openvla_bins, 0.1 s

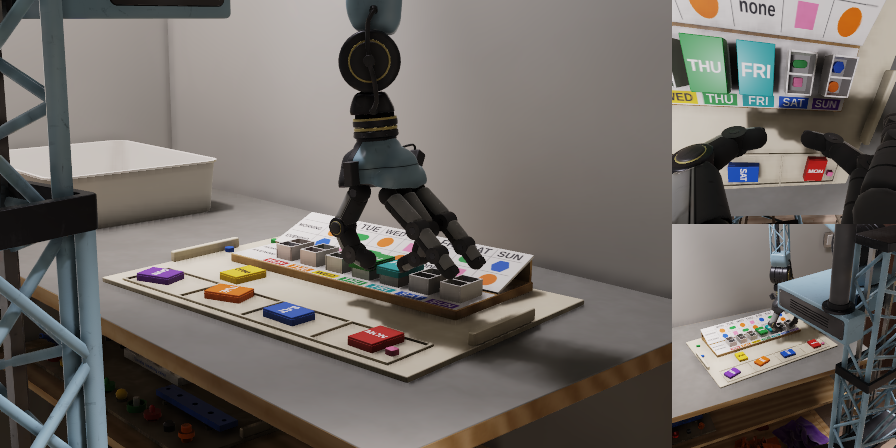R 69 59 1278, 9 98 15, 75 4 -66, 41, tips 0 -33 158, 30 124 157, 0 31 160, -30 125 157. Camera 1199, 0 -98 -22

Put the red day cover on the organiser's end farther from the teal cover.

126 135 112 129 130 128 69 128 128 128 128 128 128 128 128 128 128 128 128
